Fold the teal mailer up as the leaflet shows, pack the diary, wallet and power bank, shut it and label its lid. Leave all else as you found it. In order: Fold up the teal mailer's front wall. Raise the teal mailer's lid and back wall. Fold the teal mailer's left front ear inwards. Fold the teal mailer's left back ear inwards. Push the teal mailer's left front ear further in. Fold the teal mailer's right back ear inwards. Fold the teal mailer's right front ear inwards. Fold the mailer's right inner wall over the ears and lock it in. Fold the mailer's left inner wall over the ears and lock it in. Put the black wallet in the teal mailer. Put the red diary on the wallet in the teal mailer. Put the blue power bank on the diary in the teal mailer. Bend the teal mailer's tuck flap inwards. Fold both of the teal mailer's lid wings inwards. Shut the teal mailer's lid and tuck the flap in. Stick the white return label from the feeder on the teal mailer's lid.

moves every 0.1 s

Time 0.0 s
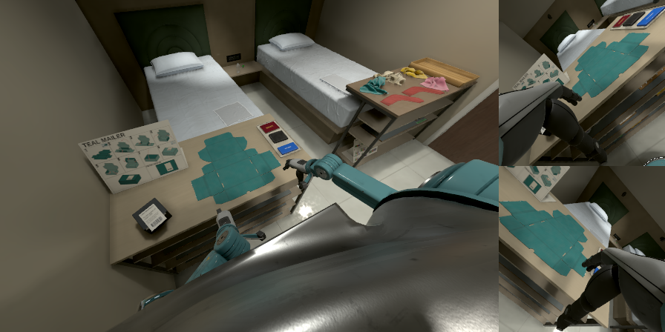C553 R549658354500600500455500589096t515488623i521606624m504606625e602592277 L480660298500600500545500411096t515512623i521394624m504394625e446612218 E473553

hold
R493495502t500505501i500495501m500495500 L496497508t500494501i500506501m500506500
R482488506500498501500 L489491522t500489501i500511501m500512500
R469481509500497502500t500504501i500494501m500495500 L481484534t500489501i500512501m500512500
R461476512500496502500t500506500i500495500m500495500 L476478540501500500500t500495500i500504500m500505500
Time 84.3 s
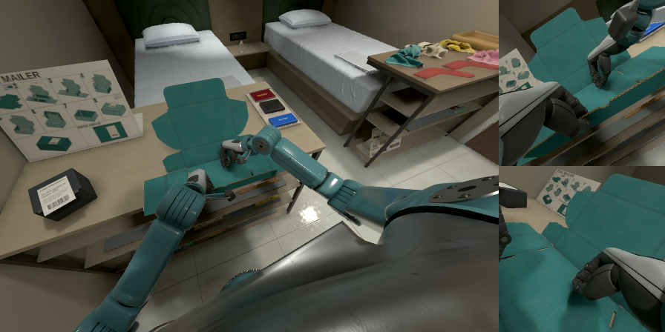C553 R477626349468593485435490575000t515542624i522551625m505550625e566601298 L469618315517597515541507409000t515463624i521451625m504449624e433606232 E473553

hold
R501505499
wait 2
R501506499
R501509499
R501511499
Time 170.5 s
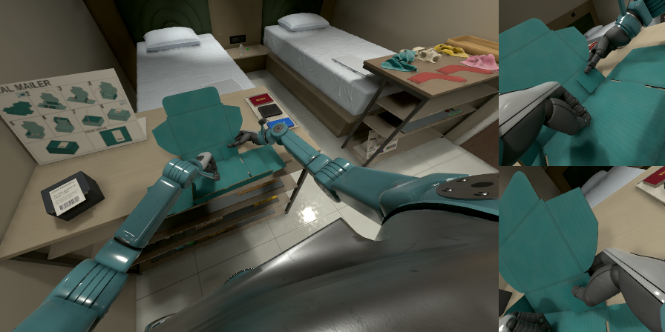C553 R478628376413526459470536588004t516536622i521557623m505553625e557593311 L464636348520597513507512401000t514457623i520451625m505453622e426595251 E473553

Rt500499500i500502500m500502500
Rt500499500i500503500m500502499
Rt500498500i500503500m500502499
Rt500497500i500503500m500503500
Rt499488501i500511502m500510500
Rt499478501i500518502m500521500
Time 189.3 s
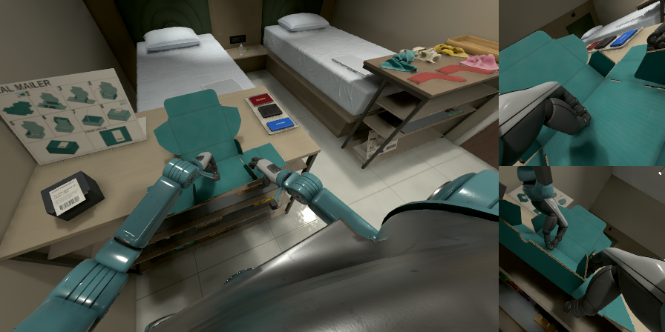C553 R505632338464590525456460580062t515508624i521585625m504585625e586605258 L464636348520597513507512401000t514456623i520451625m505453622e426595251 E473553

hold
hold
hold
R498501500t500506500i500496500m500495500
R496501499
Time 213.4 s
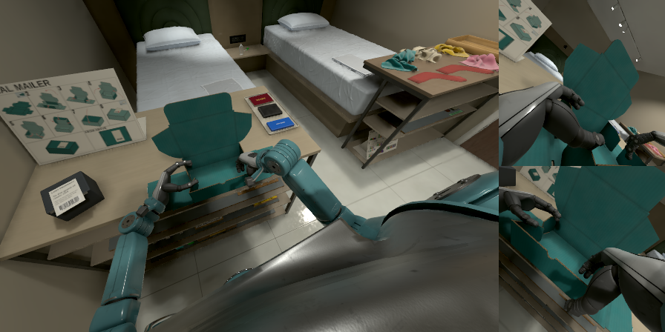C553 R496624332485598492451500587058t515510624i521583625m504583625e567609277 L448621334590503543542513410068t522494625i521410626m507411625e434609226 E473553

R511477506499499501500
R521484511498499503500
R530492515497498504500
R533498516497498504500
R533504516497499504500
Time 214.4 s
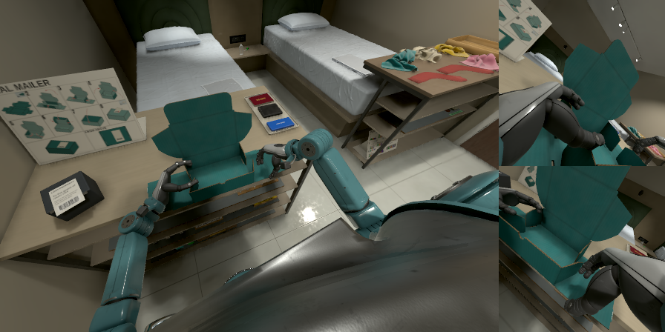C553 R514625342476596485448500585058t515510624i521583625m504583625e579606276 L448621334590503543542513410068t522494625i521410626m507411625e434609226 E473553

R488507501
R487503501
R486501501
R487501500i501500500
R491501501
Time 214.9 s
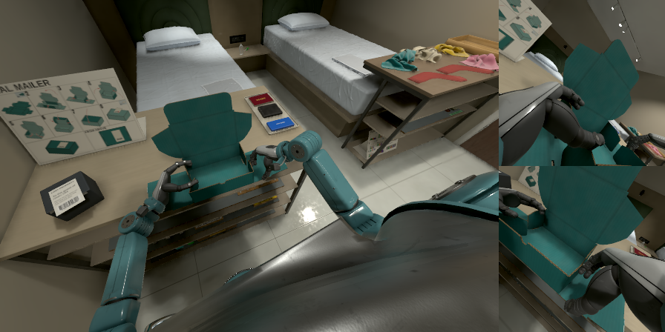C553 R508626342476596486448500585057t515510624i521582625m504583625e575607277 L448621334590503543542513410068t522494625i521410626m507411625e434609226 E473553

R498500501
R509496505
R519491509499500502500
R525489513497499507500
R527489516494499511500
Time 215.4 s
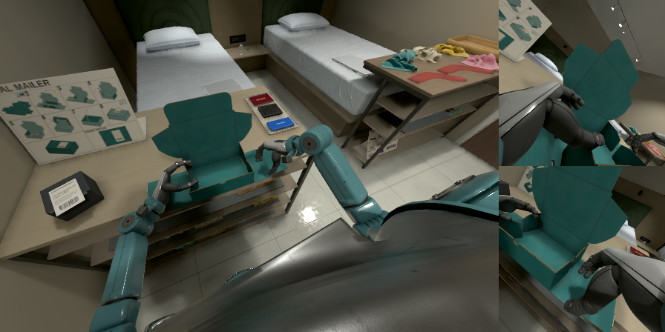C553 R515622345470594483447499585058t515510624i521582625m504583625e579605278 L448621334590503543542513410068t522494625i521410626m507411625e434609226 E473553

R528488517493499514500
R527488517493499514500
R522490514494499512500
R516493511495500509500e501497505
R508496506497500505500
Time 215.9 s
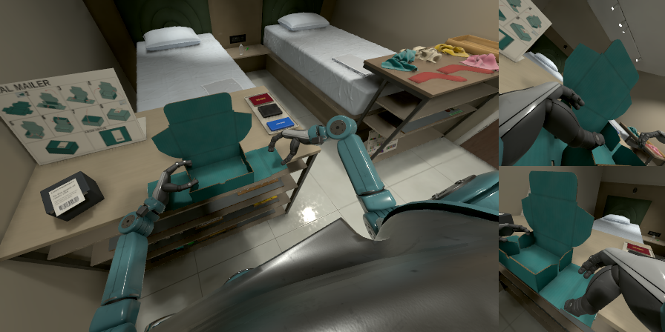C553 R526616352452583473447497585058t515510624i521582625m504583625e584602281 L448621334590503543542513410068t522494625i521410626m507411625e434609226 E473553

hold
R500501501
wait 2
R514507498498500502500t500495500i500506500m500505500
R530512494496500505500t500489500i500512500m500511500
R544516492494501507500t500487500i500513500m500513500
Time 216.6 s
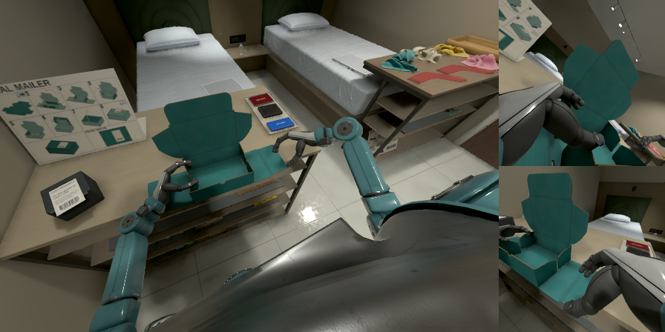C553 R532618350449580470447497585068t515506624i522589625m504589625e586602279 L448621334590503543542513410068t522494625i521410626m507411625e434609226 E473553

R549520491493501508500
R548525491492500509500
R541529492492500510500
R525535495493500510500
R509540497494500509500
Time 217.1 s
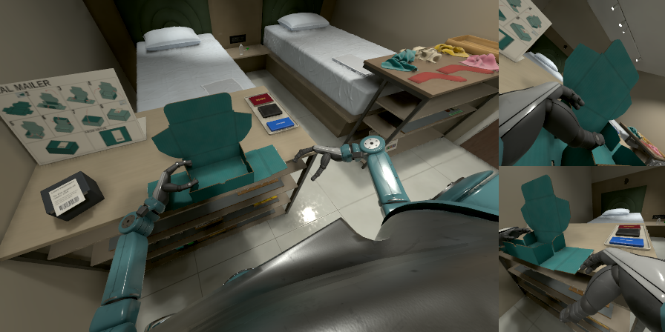C553 R553631346435566461448499585086t515496624i522597625m504597625e591601275 L448621334590503543542513410068t522494625i521410626m507411625e434609226 E473553

R494537497494500507500
R485528496496500505500
R478516494498500503500
R475504494
R479491496
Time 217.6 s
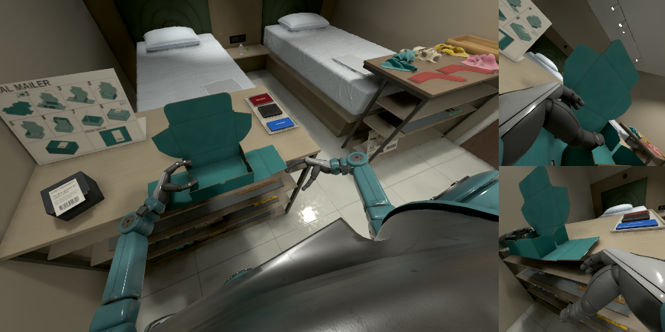C553 R547643343430557457448499585086t515496624i522597625m504597625e584604275 L448621334590503543542513410068t522494625i521410626m507411625e434609226 E473553

R486481499501500498500
R490474502503498497500
R491471505505497495500
R489471507508497493500i500501500e502499503
R485473508510498491500
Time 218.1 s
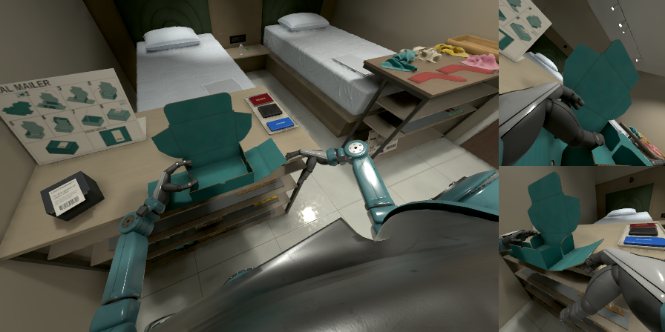C553 R540632343435564459445498584086t515496624i521597625m504597625e586604273 L448621334590503543542513410068t522494625i521410626m507411625e434609226 E473553

R482475507512501490500
R480477505514503490500i500501500
R479482500515505492500
R480487498515507493500
R484491497513507495500
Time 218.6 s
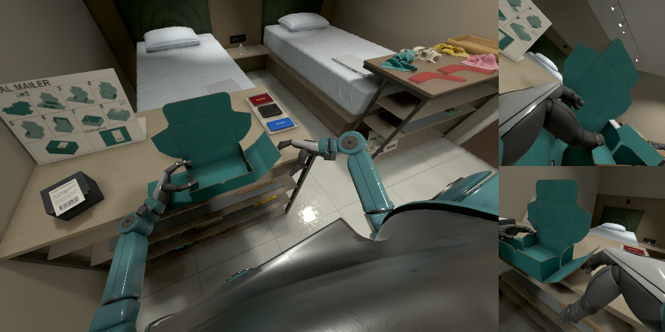C553 R530620346447583482449485585086t515496624i521598625m504597625e584605268 L448621334590503543542513410068t522494625i521410626m507410625e434609226 E473553

R488494498510505497500
R493497500506503498500
hold
hold
R499501500
hold
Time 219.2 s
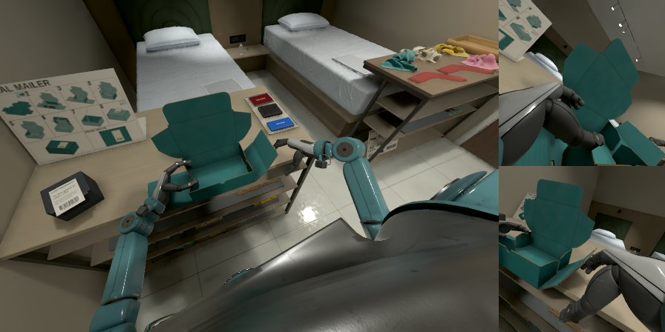C553 R527618346449586494453478586086t515496624i521598625m504597625e582607264 L448621334590503543542513410068t522494625i521410626m507411625e434609226 E473553

R496499502502499499500
R492496504506497496500
R487494506510495494500
R483492507513495492500
R481492507515494491500
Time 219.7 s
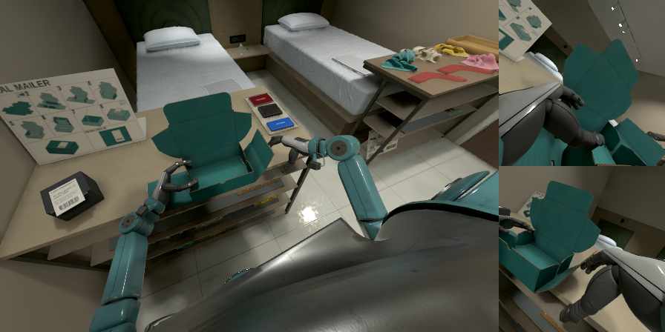C553 R523616348456590502447472580086t515496624i521598625m504597625e581607266 L448621334590503543542513410068t522494625i521410626m507411625e434609226 E473553

R481492505515492492500i500500501
R483494504514489493500
R484495502514488494500e500499509
R484496501513487495500i501500499e501499508
R483497500512487495500
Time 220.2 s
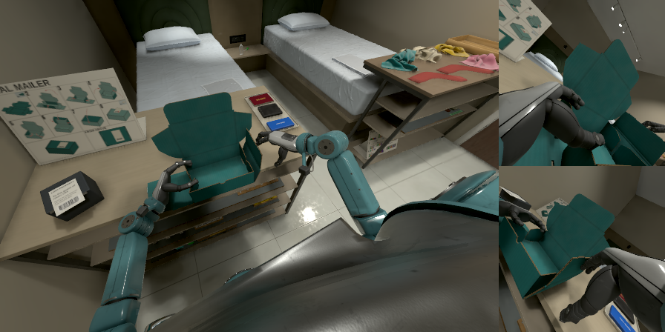C553 R514612350465592519429461559086t515496624i521596626m504597625e581606271 L448621334590503543542513410068t522494625i521410626m507411625e434609226 E473553

R482497500512487493500
R480498499512487492500i501502499
R479499499511487492500
R479501500511488491500
R480504501511487491500i501503499
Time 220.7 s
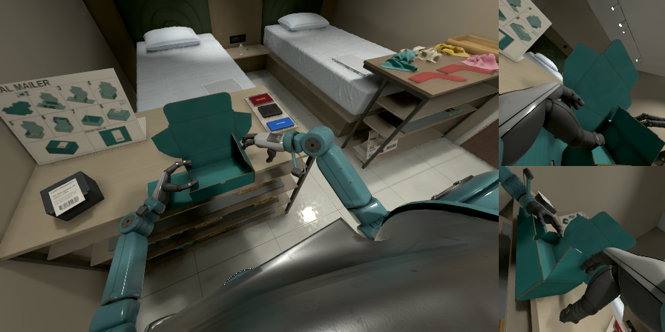C553 R505611350473591532413463532085t515496624i521595625m504597625e581605279 L448621334590503543542513410068t522494625i521410626m507411625e434609226 E473553

R481508501510486492500i501504499
R483510503510486492500i501505499
R485510504510487491500i501505500
R489510505509487490500
R491511506508487489500
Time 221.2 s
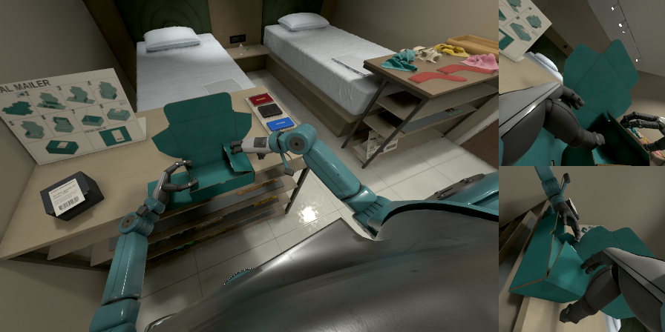C553 R497615351477588541404473506087t515496624i521599625m504597625e580602287 L448621334590503543542513410068t522494625i521410626m507411625e434609226 E473553

R492511507508486489500e496493518
R493513508507485490500i501500500e495493518
R495515510505485491500i500499500
R498516511504485491500
R499515511503486491500i500498500
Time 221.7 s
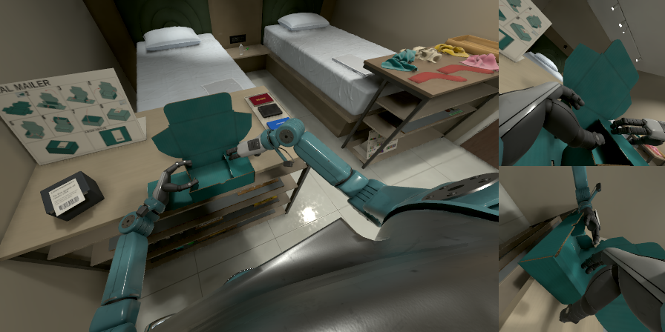C553 R494622356481586547403492475088t515496624i521600625m504597625e578597297 L448621334590503543542513410068t522494625i521410626m507410625e434609226 E473553

R500513509502488493500i500497501
R500509507501492495500
Ri500497501
Ri500497501
R500502501
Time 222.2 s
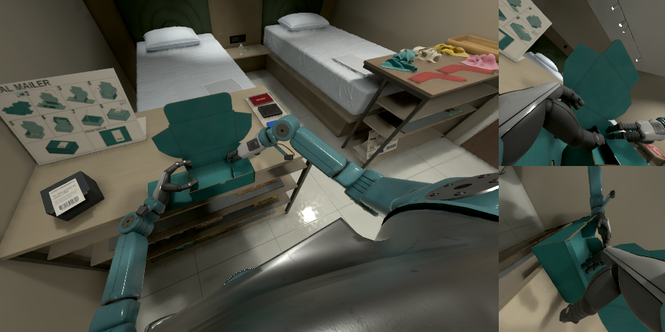C553 R494625358481587546407500463087t515496624i521599625m504597625e577595302 L448621334590503543542513410068t522494625i521410626m507410625e434609226 E473553

Ri500496501
hold
hold
R499503503t500504500i500499500m500496500
R499505504t500505500i500501500m500495500
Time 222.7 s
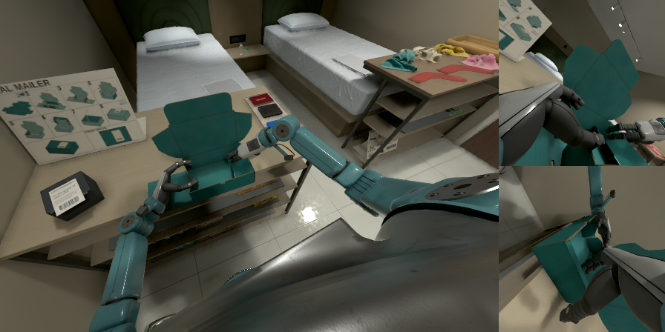C553 R494625358481587546407500463085t515497624i521598626m504597625e577595302 L448621334590503543542513410068t522494625i521410626m507410625e434609226 E473553

R499506504t500505500m500495500
R499506503t500505500m500495500
R499506502t500505500m500495500
R499505502t500505500i500499500m500500501
R499505502t500505500m500501500
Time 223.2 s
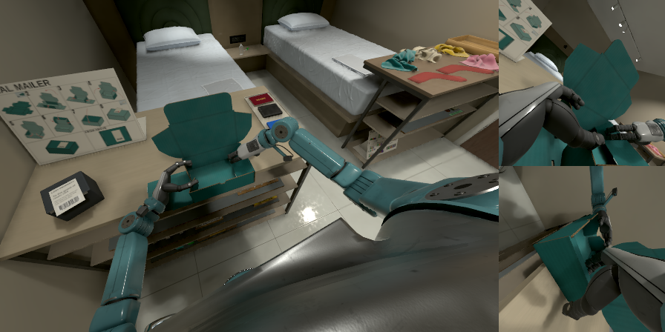C553 R494628359481587546407500463075t515506624i521600625m504591625e576596302 L448621334590503543542513410068t522494625i521410626m507410625e434609226 E473553

R499505501t500505500m500501500
R500505501t500504500
R500505501501500500500t500504500
R500505501t500504500
R500504501502500500500
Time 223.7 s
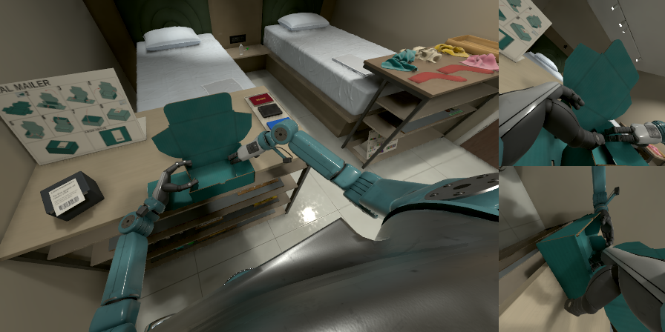C553 R494629359481586547407500463069t515512624i521600625m504592625e576596301 L448621334590503543542513410068t522494625i521410626m507410625e434609226 E473553

R499504501502500500500t500503500
R499503501502500501500t500503500
R500504500502500501500
R500504500503500501500t500502500
R500504501503500500500t500502500
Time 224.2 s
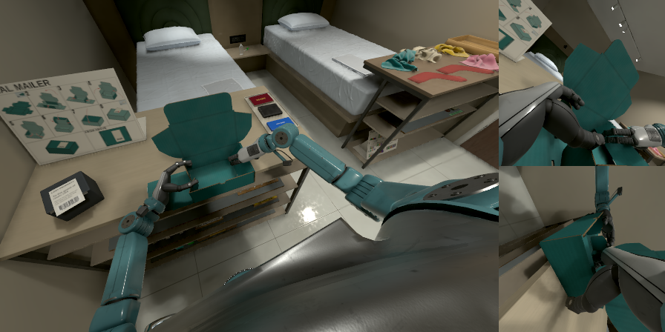C553 R494631359479584551407499463066t515516624i521600625m504592625e577597299 L448621334590503543542513410068t522494625i521410626m507410625e434609226 E473553

R499504501502500500500
R499504501502500501500t500502500
R500503501502500501500
R500502501502500500500
R500502501503500500500t499501500
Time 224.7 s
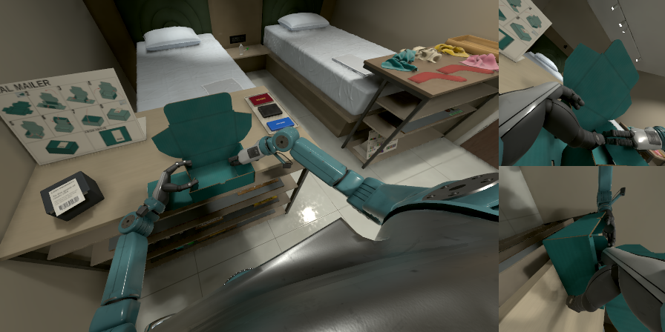C553 R494631359478581554407500463064t516518624i521600625m504592625e578598297 L448621334590503543542513410068t522494625i521410626m507410625e434609226 E473553

R500502500503500501500t500504499i500494501m500497500
R500502501502500501500
R500502501502500501500i500494501m500497500
R500502501502500500500t500502500i500495501m500498500
R500501501t500502500m500498500
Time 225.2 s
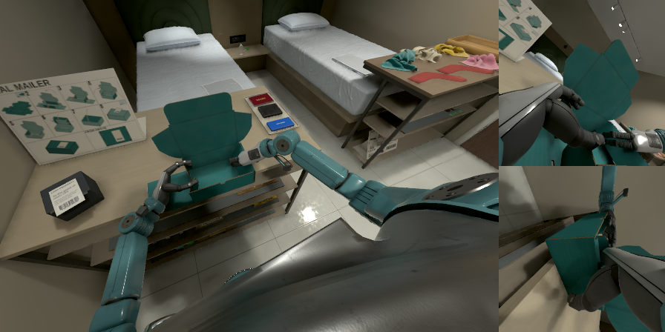C553 R494632359477578558407500463056t516522624i521596626m504589625e579598296 L448621334590503543542513410068t522494625i521410626m507410625e434609226 E473553

Rt500503500i500495501m500497500
Rt500504499i500494500m500497500
Rt500505499i500494500m500497500
Rt500505499i500494500m500497500
Rt500501500i500497500
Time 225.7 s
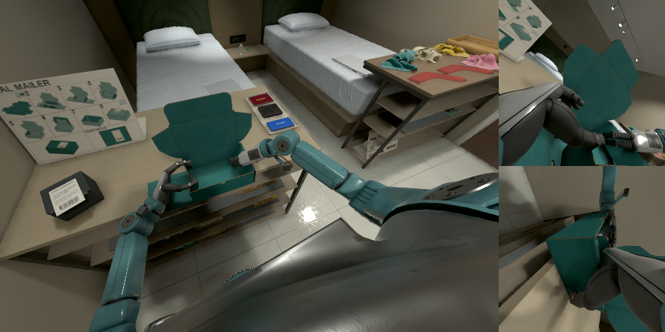C553 R494632359477578558407500463047t516527623i521592626m504586625e579598296 L448621334590503543542513410068t522494625i521410626m507411625e434609226 E473553

Rt500499501i500497500
Rt500499501
Ri500497500m500498500
Rt500501500i500496500
Rm500498500
Rt500502500m500498500
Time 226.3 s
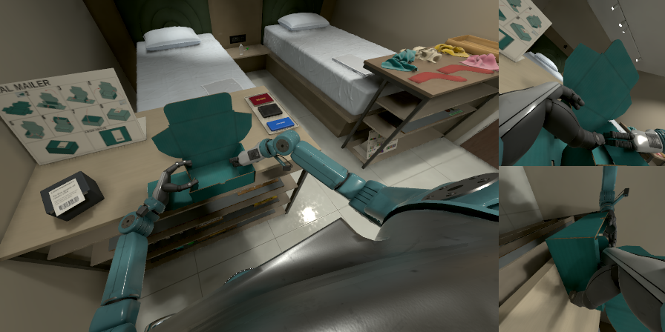C553 R494632359477578558407500463045t516527624i521590626m504584625e579598296 L448621334590503543542513410068t522494625i521410626m507411625e434609226 E473553

Ri500496500
Rm500498500
Rt500501500i500496500m500498500
Rt500502500m500497500
Ri500496500
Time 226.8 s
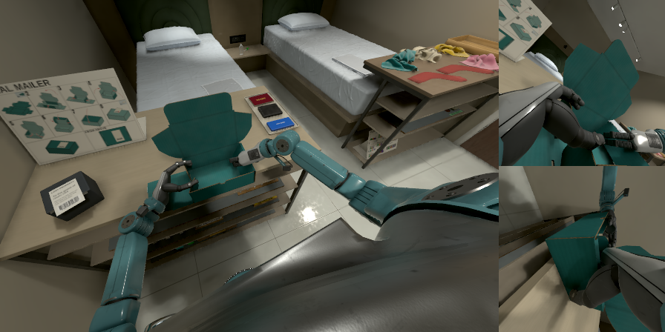C553 R494632359477578558407500463041t516529624i521588625m504582625e579598296 L448621334590503543542513410068t522494625i521410626m507411625e434609226 E473553

hold
Rt500502499i500496500m500497499
hold
Rt500501500i500496500
Rm500498500
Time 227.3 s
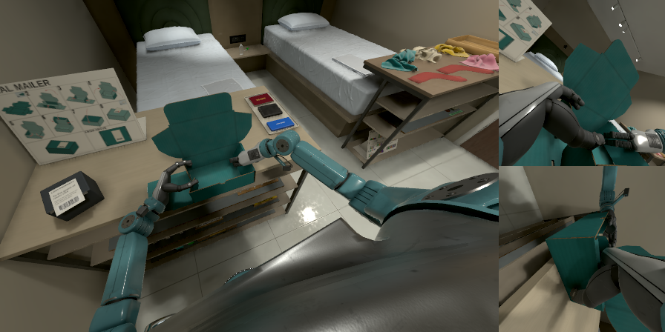C553 R494632359477578558407500463036t516532623i521586625m504580625e579598296 L448621334590503543542513410068t522494625i521410626m507411625e434609226 E473553

Rt500501500
Ri500496500m500498500
Rt500502500
Rt500503499i500496500m500497500
Rt500504499i500495500m500497500
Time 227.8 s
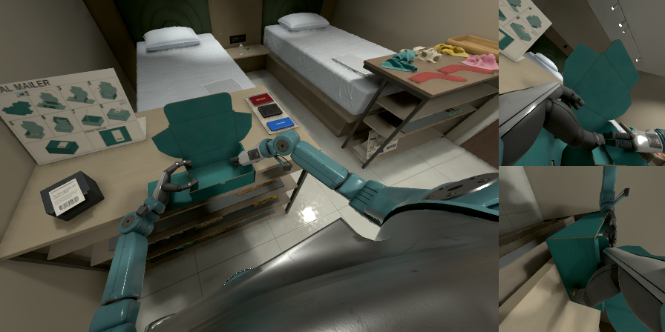C553 R494632359477578558407500463034t516533623i521584625m504579625e579598296 L448621334590503543542513410068t522494625i521410626m507411625e434609226 E473553

Rt500505499i500494500m500496500
Rt500506499i500494500
Rt500508498i500494499m500496499
Rt500509497i500494499m500496499
Rt501510497i500494499m500495499
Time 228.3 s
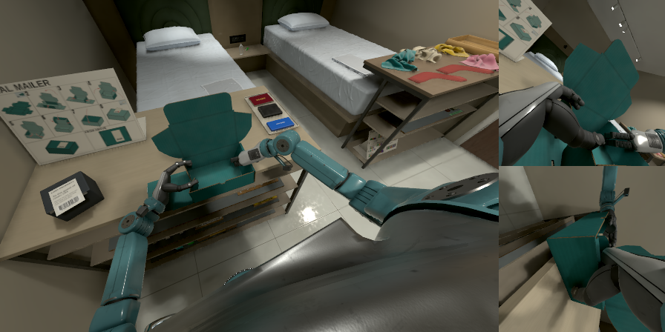C553 R494632359477578558407500463025t516536623i521578625m504574625e579598296 L448621334590503543542513410068t522494625i521410626m507411625e434609226 E473553

Rt501511497i500494500
R498501500500500501500t501512496m500496499
Rt501513496i500494500m500496500
Rt501514495i500494499m500495499
Rt502516495i500494499m500495499
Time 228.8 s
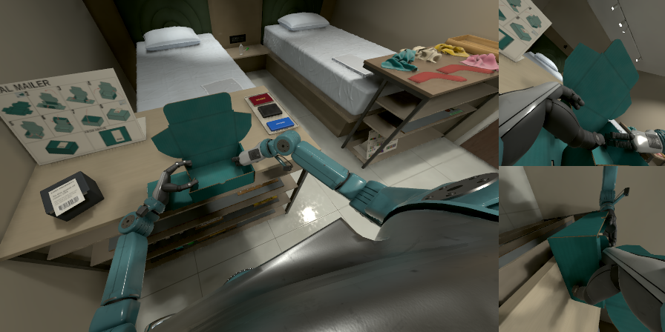C553 R494632359477578558407500464018t516538622i521573625m504570624e579598295 L448621334590503543542513410068t522494625i521410626m507410625e434609226 E473553

R497500499t502517494i500494499m500495499
Rt502518493i500494499
R497500499t502518493i500494499m500495499
R498500499t503519493i500494499m500494499
R499500499t503519492i500494499
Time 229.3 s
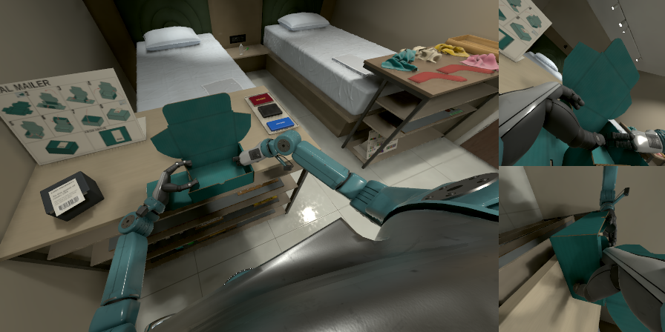C553 R495632360477578558407500464009t516544622i521568624m504567624e579598296 L448621334590503543542513410069t522495625i521410626m507410625e434609225 E473553

Rt503520491i500492498m500492498
R498500499t503521490i500492497m500492497
R498500499t503520490i500493498m500492497
R499500500t504521490i499493498
R499500500t504522489i499492498m501491497
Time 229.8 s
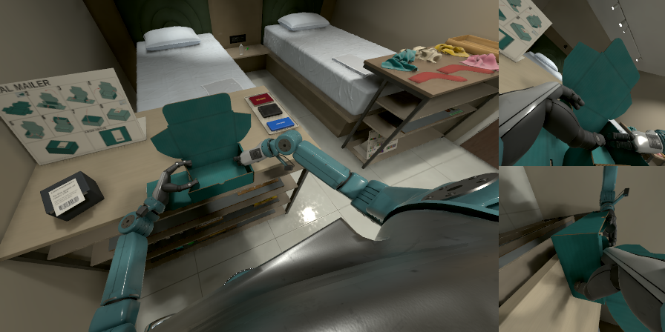C553 R496632360477578558407500463004t516547622i521566624m504565624e580598296 L448621334590503543542513410069t522495625i521410626m507410625e434609226 E473553

R499500500t504523488i499490497
R500500500m501489496
Rm500489496
R501500501
hold
R502500502
hold
R503500502
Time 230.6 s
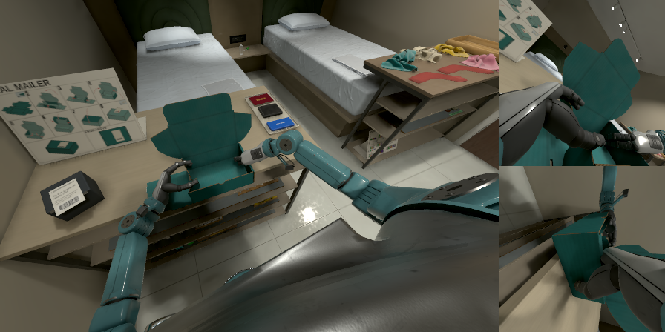C553 R496632360476578558407500463004t516548621i520566624m504566625e581597296 L448621334590503543542513410069t522495625i521410626m507410625e434609226 E473553

Rt504521489
R503500503
R503500503
R504500504
R504500504t503519490i500487496m501486495
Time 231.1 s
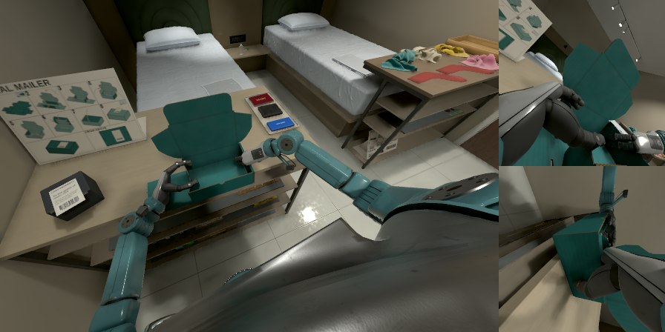C553 R497632360476578558407499463004t516549621i520567624m504567625e581597296 L448621334590503543542513410069t522494625i521410626m507410625e434609226 E473553

R504501504
R505501504
hold
hold
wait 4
R502503503
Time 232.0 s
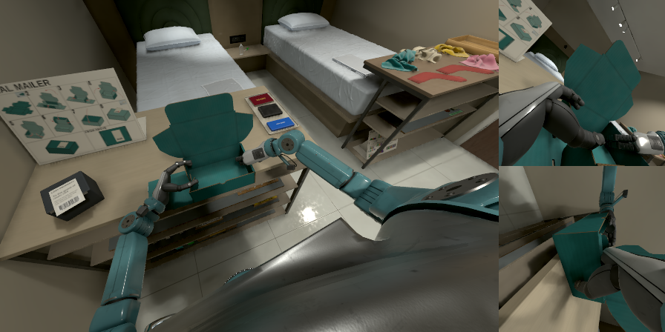C553 R498632360476578558407499463004t516549621i521567624m505567625e582597296 L448621334590503543542513410068t522494625i521410626m507410625e434609226 E473553

R502506503
R502509503
R503512503
R503514503
R503516503t503520489i500486496m500489497 L500510500
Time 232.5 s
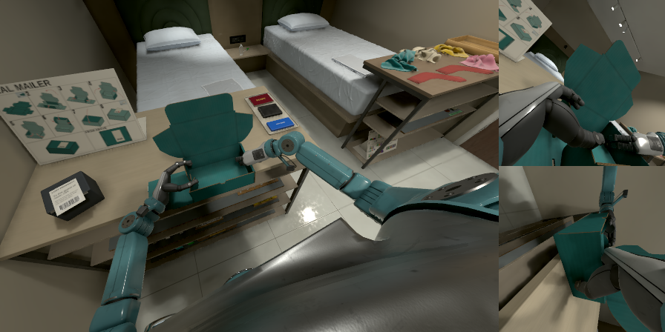C553 R497633360475577559407498463003t515549621i521567624m505567625e582597296 L448621335590503543542513410068t522493625i521410626m507410625e434609226 E473553

R503518503
R503519503
R502520503
hold
R503521503
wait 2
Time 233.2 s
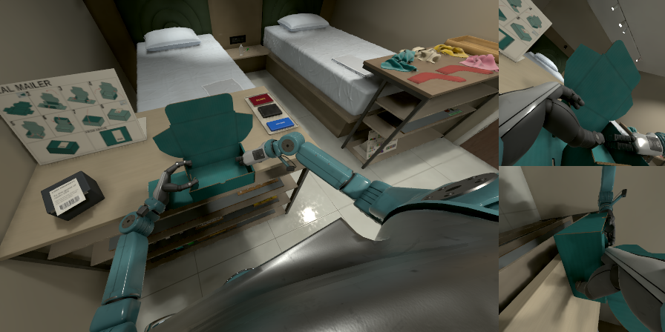C553 R497633361475578558407497463003t514549621i521567624m504567625e582597296 L448621335590503543542513410067t523492625i521410626m507409625e434609227 E473553

R502519503
R502517503
R502515503
L499510500
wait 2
R502514503
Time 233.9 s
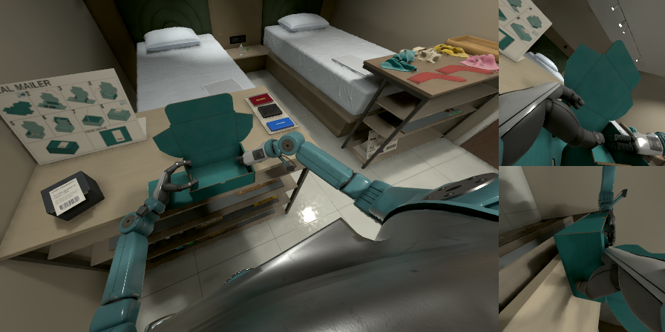C553 R497633360475578558407498463003t514549621i521567624m504567625e582597296 L448621335590503543542513410067t523492625i521410626m507409625e434609226 E473553

R502513503 L499505500t493494499i500507499m497507500
L499493500t494483499i500514500m497511500e493500493
L501483502499501501500t496473496i500519498m497514499e485499492
R502512503 L504477505502502504500t499470493i500521497m499515498e482496498
L507480508504504509500t501475493i500519496m500515498e480494504
